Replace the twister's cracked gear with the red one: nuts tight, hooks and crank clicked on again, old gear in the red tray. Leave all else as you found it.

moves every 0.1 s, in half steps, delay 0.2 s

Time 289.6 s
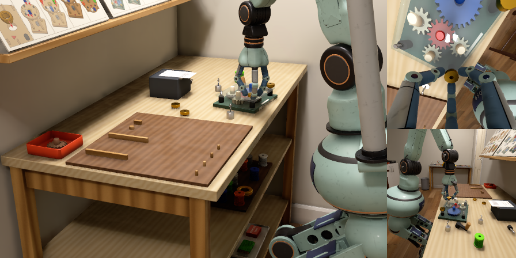C521 R550618650500600500593500463032t500475647i520513647m479512647e580490602

R500500500500386500500
R500500500500388500500
R500500500499386502500i500499500
R500500500497388501500
R500500500500388500500
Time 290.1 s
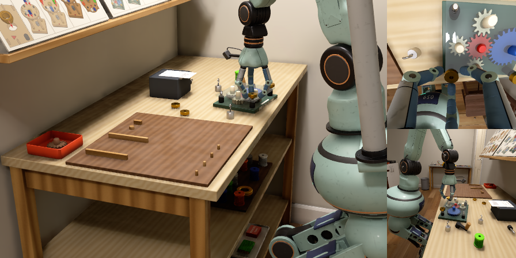C521 R550618650500600500577500564038t500474647i523514647m477514647e580490602

R500500500500386500500
R500500500500390500500
R500500500500388500500
R500500500500386500500
R500500500498386499500
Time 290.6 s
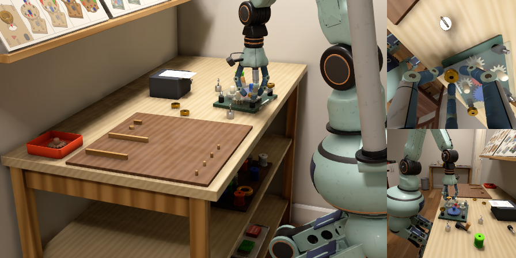C521 R550618650500600500481500598037t500474647i523513647m477514647e580490602

R500500500498386499500
R500500500500388500500
R500500500500390500500
R500500500500388500500
R500500500500384500500
